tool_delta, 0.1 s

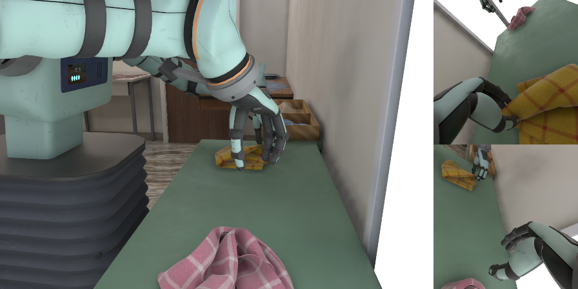R 53 154 439, -1 100 0, 80 1 60, 39, tips 13 14 105, 18 65 105, 4 65 105. L 118 255 818, 0 100 0, -37 0 93, 18, tips 13 -23 104, 18 -54 105, 3 -52 105. Base. Camera 297, 0 29 96, 100 1 0

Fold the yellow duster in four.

R500500500t500499500i500500500m500501500 L500500500500500500492t500497500i500505500m500505500 B500500500
